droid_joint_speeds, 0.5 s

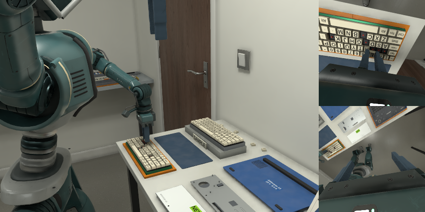R joints 161 49 -121 101 -43 109 -133, 330 -254 552, 0 0 -100, 0 -100 0, 110. L joints 32 78 -66 121 -118 68 57, 306 344 54, 0 0 -100, -20 98 0, 17. Torso joints 473. Base. Camera 276 -852 599, 8 94 -32, 99 -10 -6

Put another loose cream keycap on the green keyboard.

[0.00, 0.00, 0.00, 0.00, 0.00, 0.00, 0.00, 0.00, -0.02, 0.00, -0.01, 0.00, -0.03, -0.01, 0.10, 0.92, 0.000, 0.000, 0.000, 0.000]
